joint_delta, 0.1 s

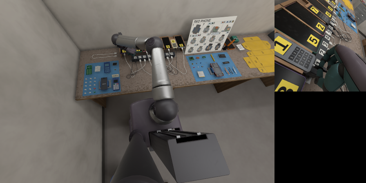R joints 1 81 56 53 92 -96 -40, 665 112 73, 5 0 -100, -3 -100 0, 0, tips 17 35 106, 19 54 108, 7 45 63, -10 43 56, -22 42 51. Torso joints 735. Base. Camera -2 147 794, 36 -5 -93, -13 -99 0

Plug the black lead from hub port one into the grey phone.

R492506499476498500486500t502512495i503486490m500500500r500500500l500500500
